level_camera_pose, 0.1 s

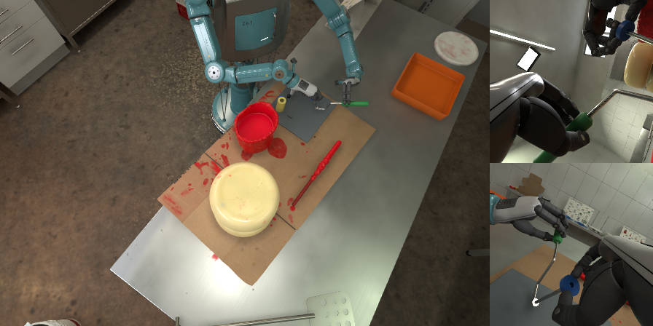R 352 1044 730, 45 89 3, 72 -34 -60, 12, tips 18 27 107, 17 65 108, 6 44 63. L 499 1024 698, -9 26 -96, 49 85 19, 16, tips 16 -28 124, 22 -59 125, 5 -60 125. Base. Camera 1160, 3 93 36, 100 -4 0
R588761433545589503572466440012t500500500i500500500m500500500 L625756424491526404549585519016t500500500i500500500m500500500 B500500500

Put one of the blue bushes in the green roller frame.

R588762433545589503572466440000t499505498i501493497m500501500 L625756424491526404549585519001t501479493i499513494m500507497
